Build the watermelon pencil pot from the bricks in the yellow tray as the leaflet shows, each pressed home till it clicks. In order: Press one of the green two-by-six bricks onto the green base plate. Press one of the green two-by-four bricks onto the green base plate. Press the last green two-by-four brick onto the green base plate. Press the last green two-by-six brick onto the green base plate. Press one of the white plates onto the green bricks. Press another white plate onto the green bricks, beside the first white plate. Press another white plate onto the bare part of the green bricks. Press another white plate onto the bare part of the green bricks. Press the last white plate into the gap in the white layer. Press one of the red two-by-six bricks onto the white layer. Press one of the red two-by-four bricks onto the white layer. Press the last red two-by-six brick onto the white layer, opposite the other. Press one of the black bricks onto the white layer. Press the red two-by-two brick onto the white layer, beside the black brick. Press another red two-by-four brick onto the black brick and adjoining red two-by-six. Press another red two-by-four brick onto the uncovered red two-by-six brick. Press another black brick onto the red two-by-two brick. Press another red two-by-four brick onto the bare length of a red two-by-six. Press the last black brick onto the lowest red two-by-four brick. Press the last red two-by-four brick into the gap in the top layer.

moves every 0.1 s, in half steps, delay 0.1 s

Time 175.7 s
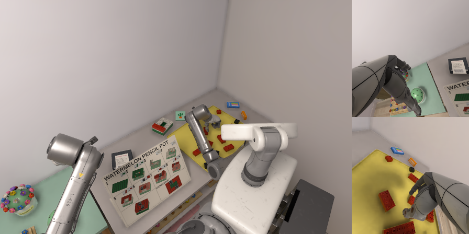C543 R560757496499600500589500545028t514520634i516581636m507547580r489543571e558752415 L404669362500600500579500438104t509510633i525388635m506387635r489387631e422662269

R581530466500508498500
R551532479500506500500
R524528491e526512487
R508516496e520506499
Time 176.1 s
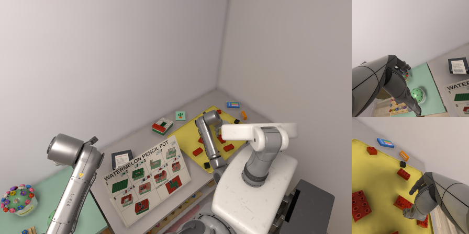C543 R574763490499600500592501540028t514520634i516581636m507547580r489543571e565756406 L404669362500600500579500438104t509510633i525388635m506387635r489387631e422662269

hold
R502500500
hold
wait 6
R504506500
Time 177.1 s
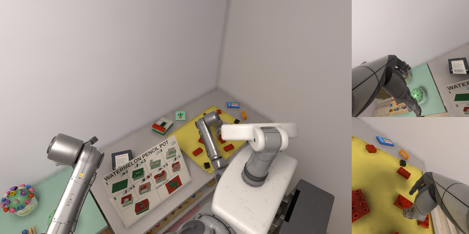C543 R575765489500600500592500540028t514520634i516581636m507547580r489543571e568757405 L404669362500600500579500438104t509510633i525388635m506387635r489387631e422662269

R506516502
R504524500
R504528500t500502500i500497500
R502524500t501505500i500494500e512504492
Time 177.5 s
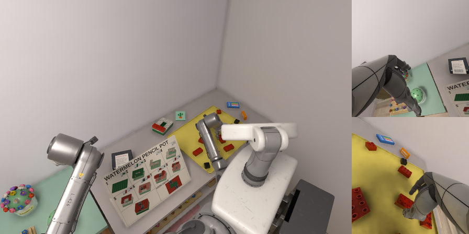C543 R575769490500600500592500540027t514520634i516581636m507547580r489543571e569758404 L404669362500600500579500438104t509510633i525388635m506387635r489387631e422662269

R502518500i500494500e518504498
R504510498t501504500i500494500
Rt501504500i500494499
Ri500494499
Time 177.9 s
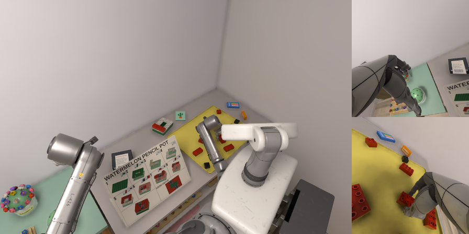C543 R576773490500600500592500540019t514526634i517574636m507547580r489543571e571758402 L404669362500600500579500438104t509510633i525388635m506387635r489387631e422662269

Rt501504500i500494500
Rt500507498i501492498m500500499r500500499
R500498500t501516496i502484495m500500497r500500497
R500486500t502524492i504477491m500500496
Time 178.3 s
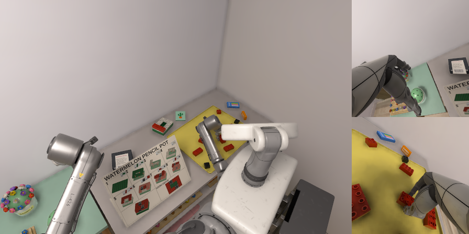C543 R576772490500600500592500540016t515527634i517570635m507547579r489543571e571758402 L404669362500600500579500438104t509510633i525388635m506387635r489387631e422662269

R500470500500498500500t502524493r500500497
R490450504500492500500t502525493i503477492m500500497r500500497
R476438509500484500500t502524493i503477492m500500497r500500497
R458454515500474500500t502525492m500500497r500500497
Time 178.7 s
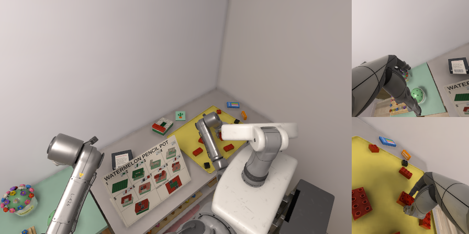C543 R573764490500600500590500544014t515528634i516570635m507547575r489543567e570758405 L404669362500600500579500438104t509510633i525388635m506387635r489387631e422662269

R442476519500466500500t502524493m500500497r500501497
R435490522500464500500t502524493m500500497r500501497e494496516
R435492522500462500500t502524493m500500497r500501497
R435494522500462500500t502524493m500500497
